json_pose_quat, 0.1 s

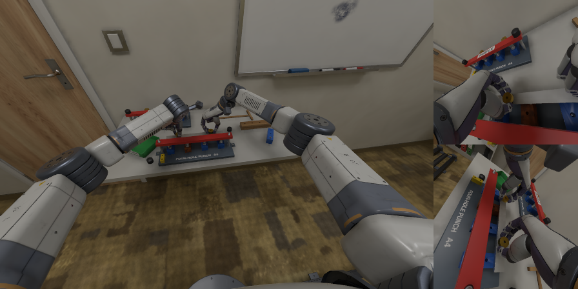R 715 -78 56, 0 0 -100, 33 94 0, 19, tips 17 29 124, 24 63 125, 6 63 125, -10 42 56, -22 42 51. L 716 83 56, 1 0 -100, -91 -41 0, 19, tips 13 -28 124, 24 -63 125, 6 -62 125, -10 -41 57, -22 -41 51. Base. Head -9 44. Camera 131 -13 517, 72 -12 -69, -16 -99 0
{"right": {"position": [0.715, -0.078, 0.056], "rotation": [0.001, 0.170, 0.985, 0.001], "gripper": 0.019, "thumb": [0.017, 0.029, 0.124], "index": [0.024, 0.063, 0.125], "middle": [0.006, 0.063, 0.125], "ring": [-0.010, 0.042, 0.056], "little": [-0.022, 0.042, 0.051]}, "left": {"position": [0.716, 0.083, 0.056], "rotation": [0.001, -0.841, 0.541, -0.003], "gripper": 0.019, "thumb": [0.013, -0.028, 0.124], "index": [0.024, -0.063, 0.125], "middle": [0.006, -0.062, 0.125], "ring": [-0.010, -0.041, 0.057], "little": [-0.022, -0.041, 0.051]}, "base": [0.000, 0.000, 0.000], "head": [-0.160, 0.761]}

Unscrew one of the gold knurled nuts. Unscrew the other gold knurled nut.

{"right": {"rotation": [0.001, 0.127, 0.992, 0.001], "thumb": [0.017, 0.028, 0.124], "index": [0.024, 0.064, 0.125], "middle": [0.007, 0.065, 0.125], "ring": [-0.010, 0.041, 0.057], "little": [-0.021, 0.041, 0.052]}, "left": {"position": [0.715, 0.082, 0.056], "rotation": [0.000, -0.863, 0.505, 0.000], "thumb": [0.013, -0.027, 0.124], "index": [0.024, -0.064, 0.125], "middle": [0.006, -0.063, 0.125], "ring": [-0.010, -0.040, 0.058], "little": [-0.022, -0.041, 0.052]}}
